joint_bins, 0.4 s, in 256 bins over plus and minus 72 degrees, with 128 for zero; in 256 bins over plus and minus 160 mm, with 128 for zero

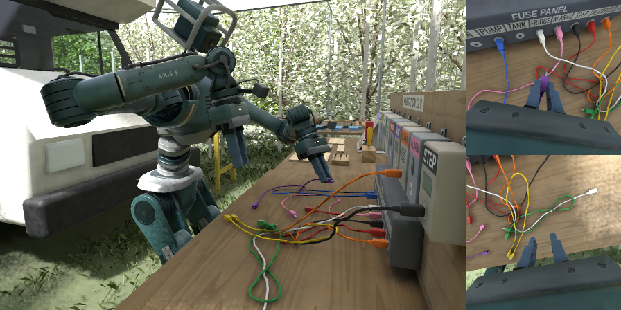R joints 113 96 -97 131 92 -93 36, 328 -383 232, 21 0 -98, -1 -100 -1, 28. L joints 59 11 -68 99 39 -87 46, 487 -63 125, 44 -25 -86, -48 -88 1, 14. Torso joints 395. Base. Camera 540 -1019 368, -33 93 -18, 94 34 -2

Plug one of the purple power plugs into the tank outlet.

128 128 128 128 128 128 128 64 129 112 127 94 112 129 151 0 128 128 128 128
